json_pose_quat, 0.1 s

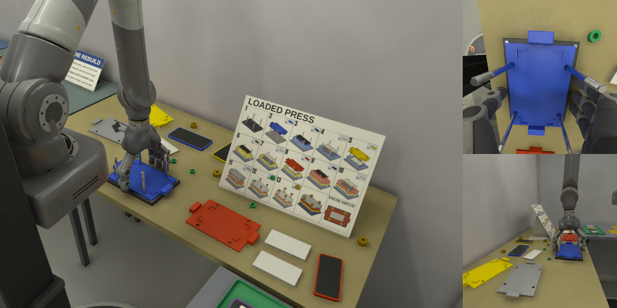R 401 27 35, -2 0 -100, 99 -11 -2, 128, tips 0 -77 176, 30 75 178, 0 74 178, -30 74 178. Base. Camera -333 -577 794, 75 31 -58, 43 -90 7
{"arm": {"position": [0.401, 0.027, 0.035], "rotation": [0.005, -0.746, -0.666, 0.007], "gripper": 0.128, "thumb": [0.000, -0.077, 0.176], "index": [0.030, 0.075, 0.178], "middle": [0.000, 0.074, 0.178], "ring": [-0.030, 0.074, 0.178]}, "base": [0.000, 0.000, 0.000]}

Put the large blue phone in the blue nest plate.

{"arm": {"position": [0.401, 0.027, 0.037], "index": [0.030, 0.074, 0.178], "ring": [-0.030, 0.075, 0.178]}}
